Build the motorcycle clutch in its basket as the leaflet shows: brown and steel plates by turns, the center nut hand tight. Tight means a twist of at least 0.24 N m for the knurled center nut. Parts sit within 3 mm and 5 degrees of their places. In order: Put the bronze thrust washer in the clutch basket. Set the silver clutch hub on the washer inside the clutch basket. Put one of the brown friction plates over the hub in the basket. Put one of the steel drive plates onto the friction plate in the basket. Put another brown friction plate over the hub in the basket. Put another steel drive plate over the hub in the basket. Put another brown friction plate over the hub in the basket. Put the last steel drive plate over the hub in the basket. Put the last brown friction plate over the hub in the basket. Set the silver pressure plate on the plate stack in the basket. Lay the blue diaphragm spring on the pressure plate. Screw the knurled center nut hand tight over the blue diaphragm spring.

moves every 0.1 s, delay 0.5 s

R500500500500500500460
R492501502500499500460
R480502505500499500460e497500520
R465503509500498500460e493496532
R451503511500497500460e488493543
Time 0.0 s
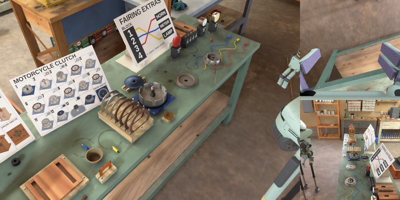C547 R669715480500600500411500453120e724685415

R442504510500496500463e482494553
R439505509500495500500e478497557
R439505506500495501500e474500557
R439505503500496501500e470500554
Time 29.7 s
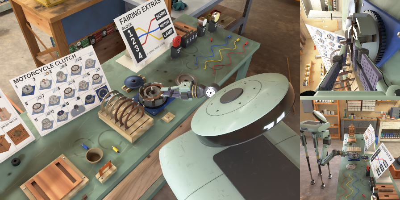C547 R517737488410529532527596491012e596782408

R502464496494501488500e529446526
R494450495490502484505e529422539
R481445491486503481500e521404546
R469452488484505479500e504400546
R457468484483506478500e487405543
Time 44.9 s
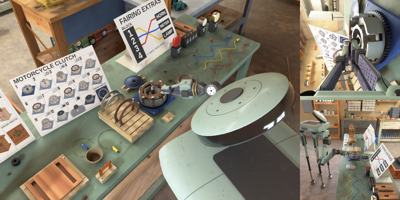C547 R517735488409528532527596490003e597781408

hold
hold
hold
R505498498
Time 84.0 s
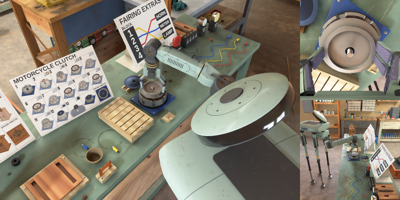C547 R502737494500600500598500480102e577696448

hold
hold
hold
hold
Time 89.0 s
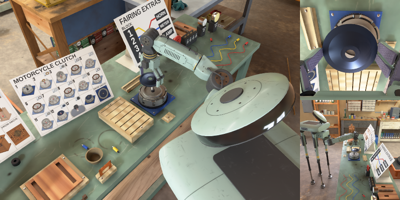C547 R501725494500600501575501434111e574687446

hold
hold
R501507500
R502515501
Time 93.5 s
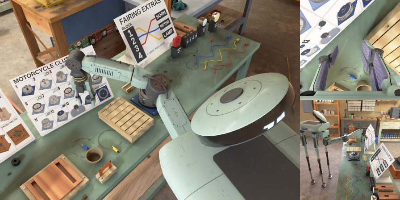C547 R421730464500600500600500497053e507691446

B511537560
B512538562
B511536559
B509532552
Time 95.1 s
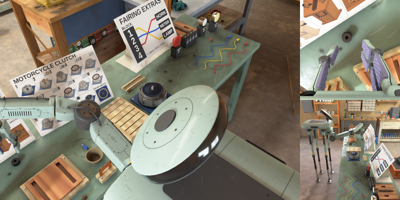C547 R351730397500600500595500531053e438691408

R493528500
R495524500
R498518499e500505502
R500511500e501502502
R500506500
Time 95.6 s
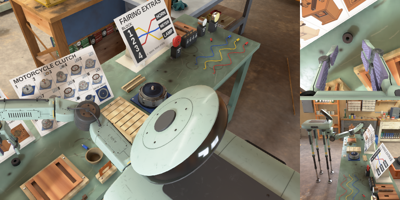C547 R350734397500600500595500531053e437694409

hold
R500501500
hold
hold
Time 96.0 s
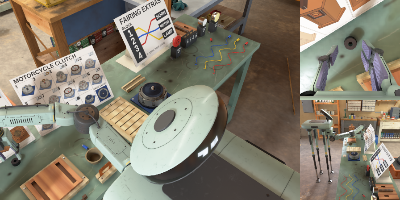C547 R348744397500600500595500531053e437698409

R500509500
R500516501501500500500
R500517501
R500513500500500500468
R501507500
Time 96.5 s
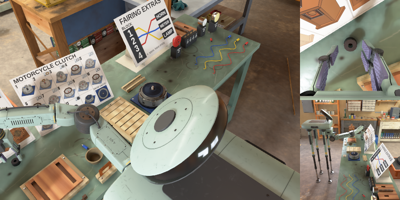C547 R348745397500600500595500531053e437698410

R501504501
hold
hold
hold
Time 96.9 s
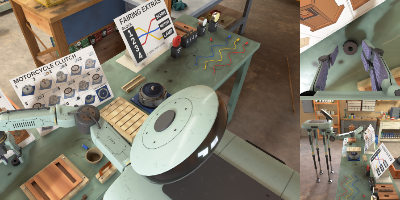C547 R348750397500600500595500531053e437701411

R502486502
R506474506e506484500
R520471519
R535476533
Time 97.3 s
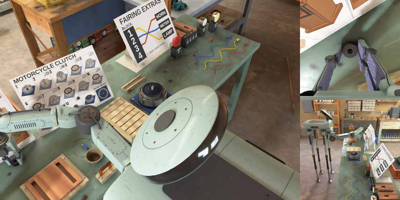C547 R349752397500600500595500531032e437702411

R544481541e544490528
R546483543e545490525
R548483544e547492523
R548483544e545493519
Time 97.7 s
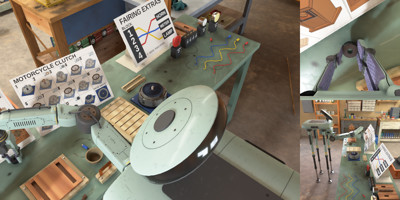C547 R350745399500600500595500531031e441697413

R547483544e543493515
R547483544e542494512
R548483544e542495510
R548485541e540496507
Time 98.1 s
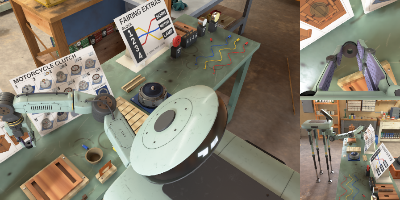C547 R369737416499600500595501531031e460694424

R549486540e540496505
R551487540e540497503
R552488538e541498501
R554490536e540499500
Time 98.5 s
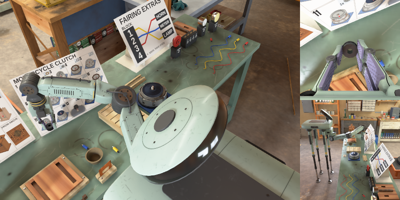C547 R389730435499600500595501531031e479691430

R556492533e540500498
R558494533e541501496
R558495530e539502495
R560496528e539503493
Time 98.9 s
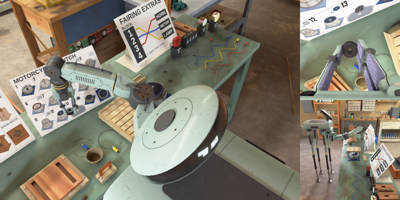C547 R410724452500600500595501531031e496690432

R561498526e538504492
R562500525e538497487
R562500524e535491484
R562499524e532495484
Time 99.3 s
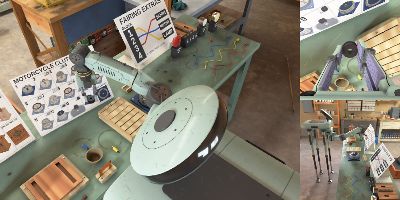C547 R433721466500600500595500531031e513691430

R560499523e527501488
R562500524e524503489
R560500523e519503491
R555501521e514503493
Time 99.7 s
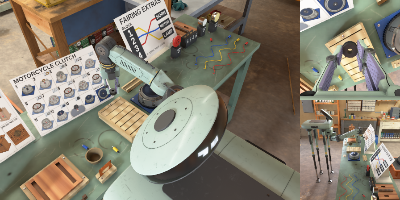C547 R459721477500600500595500531031e529690425

R541505516e511504494
R526510510
R511510504
R503507501
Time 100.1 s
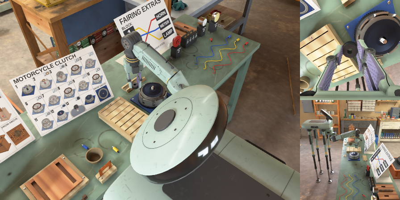C547 R486720487499600500595501531031e540691421

hold
hold
hold
R500501500
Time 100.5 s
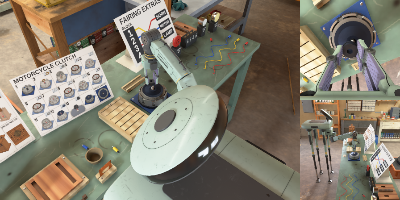C547 R501723493500600500595500531031e543693419

R500503500
R500505500
R500506500
R500506500
R500506500
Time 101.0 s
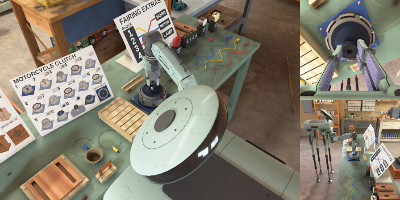C547 R501725493500600500595500531031e544693419

R500505500
R500505500
R500505500
R500506500
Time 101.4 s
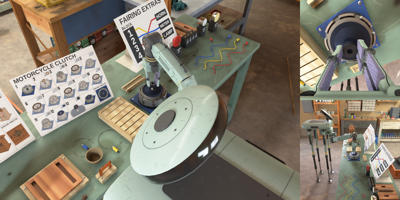C547 R501727493500600500595500530031e544695419

R500506500
R500504500
R500500500
hold
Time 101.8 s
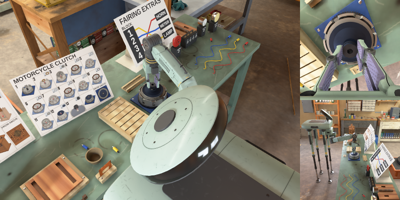C547 R501729494500600500595500531031e545696420

hold
hold
hold
hold
R500500500500524500500
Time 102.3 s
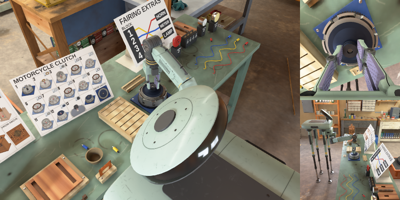C547 R501731493500600500595500531031e545697420

R500500501500549500500e500496498
R500500501500560500500
R500500501501560500500e500493498
R499500501501560500500
R499500501500560500500e499492498
R499500501500560500500
R499500501501559500500e499492498
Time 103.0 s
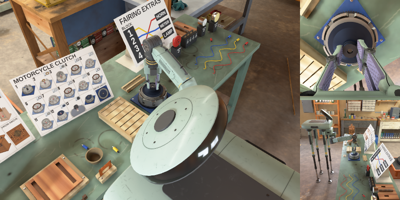C547 R502731493500600500599500487031e545696419

R499500502501560500500
R499500502500560500500e498491497
R499500502501560500500
R499500502501559500500e498490497
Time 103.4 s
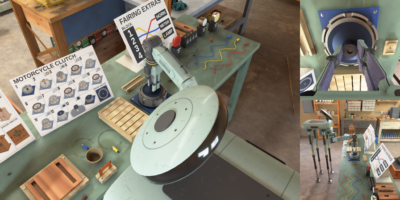C547 R502731493500600500553500415031e546694418

R499500502500561500500
R500500503501560500500e497490497
R500500503501561500500
R500500503501561500500e497489497
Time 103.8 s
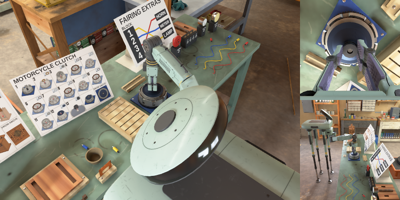C547 R502731493500600500469500405031e545690417

R500500503501560500500e500498499
R500500502501561500500
R501500502501560500500
R501500502501561500500e501501500
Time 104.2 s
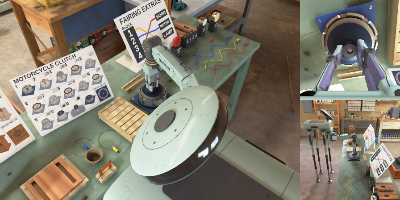C547 R502731493500600500407500463031e545687416

R501500502501560500500
R501500502500561500500
R501500502500560500500e500501500
R501500501501560500500
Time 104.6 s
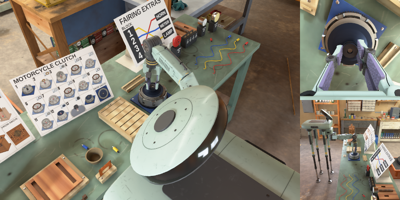C547 R501731493500600500412500547031e544686415

R501500501500560500500
R501500501500555500500e500501501
R501500501500536500500
hold
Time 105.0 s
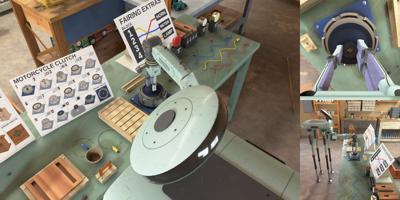C547 R501731493500600500481500598031e545686416

hold
hold
R501500501500476500515
R501500501500451499500
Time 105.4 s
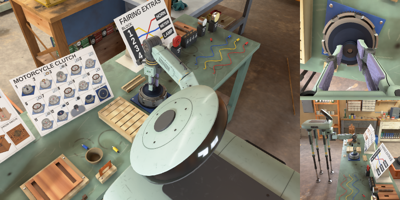C547 R501731493500600500561500580031e545686416

R501500500500440499500e502509502
R500500500500439500500
R500500500500439500500e502508502
R500500500500438500500
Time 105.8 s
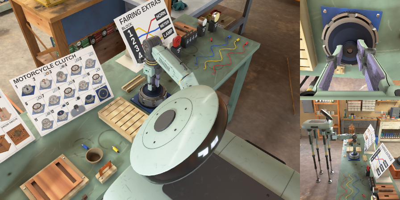C547 R501731493500600500560500580031e545687416

R500500500500438499500e500506502
R500500500500439500500
R500500500500440500500e500506503
R500500501500439500500
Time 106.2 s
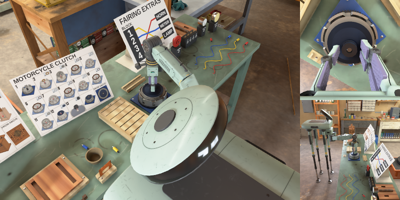C547 R502731494500600500468499595046e546691417

R500500501500438499500e499505502
R500501500500440499500
R500500500500440499500e499504502
R499500500500440500500e500495498
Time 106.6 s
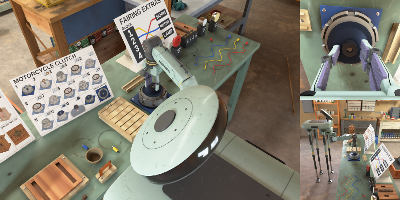C547 R502731494499600500411499545046e546694418

R499500500500440500500e500493498
R500500500500440500500
R500500500500439500500e500504501
R500500500500439499500
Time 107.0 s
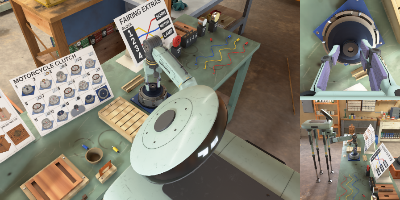C547 R502731494500600500409500458046e546697419

R499499500500439499500e500496497
R499500500500439500500e500493498
R500500500500439500500
R500500500500440500500e501503500
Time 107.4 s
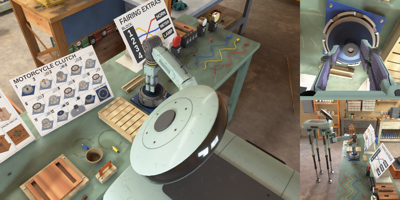C547 R502731494500600500484500401046e546696419

R500501500500440500500
R500500499500439500500e501505501
R500500499500439500500
R500499500500444500475e499503502
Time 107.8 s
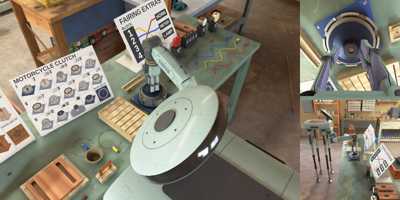C547 R501731494500600500559500419046e545696419

R500500500500464500500
R500500500
hold
hold
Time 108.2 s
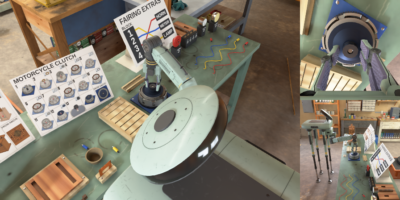C547 R501731494500600500600500494046e546698420

hold
hold
hold
R500500500500524500500e500492497
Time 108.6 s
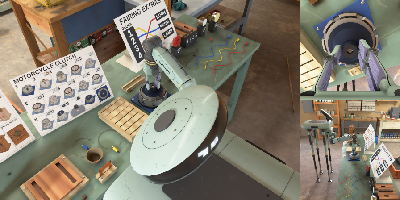C547 R501731494500600500593500537032e546698420

R500500500500549500500e500484494
R501501500500560500500e500484495
R500501501500560500500
R500501501500561500500e499492498
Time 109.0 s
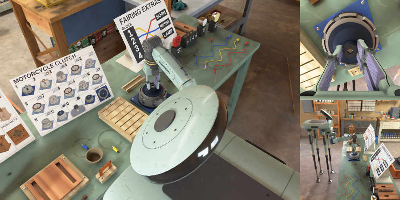C547 R501731493500600500593500536031e546698420

R500500501500561500500
R500501501500560500500e499492496
R500501501500562501500
R499501501500562501500
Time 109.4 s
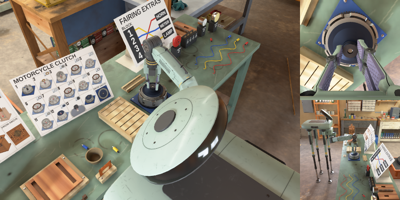C547 R501731494500600501596500471031e546693418

R499501501500560500500
R499501502501561500500e499493498
R499501502501561500500
R499500502501560500500e497490497
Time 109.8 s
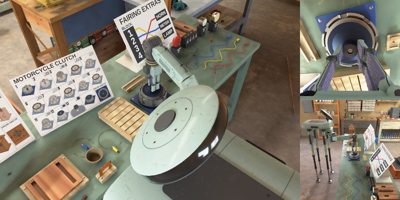C547 R502731493500600500537500407031e545690417

R499500502501561501500
R500501502501560500500
R500501503501560500500
R500501503501561500500e501502500
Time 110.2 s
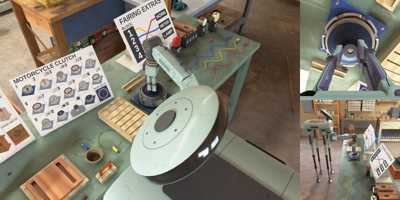C547 R502731493500600500452500412031e545688416

R500501503501561500500
R500501503501561500500
R501501503501560500500e501502500
R501501502501561500500
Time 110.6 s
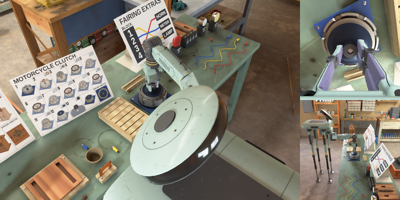C547 R502731493500600500402500481031e544685415

R501500502501562500500
R501500502501561500500e501501500
R501500502501560500500
R501501502501561500500e501502501
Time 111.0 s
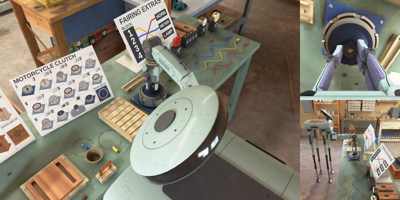C547 R501731493500600500423500564031e544686415

R501501501501556500500
R502500501500537500500
R502500501500514500500
hold
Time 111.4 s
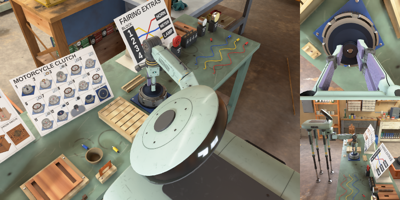C547 R501731493500600500501500600031e545686415

hold
R500500500500500500500
hold
hold
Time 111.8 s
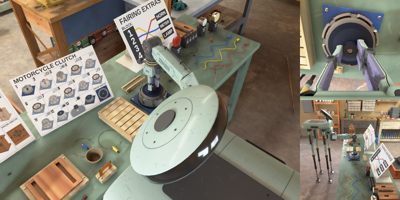C547 R501731493500600500561500579031e545686415

hold
R501500500500475499515
R502500501500451499500e501508503
R502500501500441499500
R500501500500440500500e502508502
R500501500500438500500
